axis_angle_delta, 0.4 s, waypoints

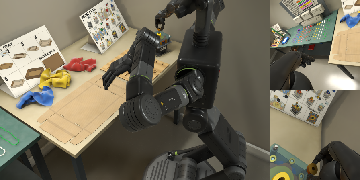R 315 -721 142, 1 1 -100, 82 -57 0, 13, tips 15 27 124, 15 65 126, 7 45 63, -10 43 56, -22 42 51. L 276 239 387, 0 1 -100, -94 -34 0, 96, tips 15 12 123, 21 -106 124, 4 -106 125, -13 -107 122, -28 -104 102. Base. Camera -34 1056 1069, 23 -74 -64, -96 -27 -3

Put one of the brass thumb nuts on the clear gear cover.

right position: 0.9 2.3 0.0; rotation: -0.73 0.69 0.00 0.6; gripper: 1.8; thumb: 0.0 -0.4 0.0; index: 0.0 0.4 0.0; middle: 0.0 0.0 0.0; ring: 0.0 0.0 0.0; little: 0.0 0.0 0.0
left position: 0.0 0.0 0.0; rotation: -0.04 1.00 0.08 0.1
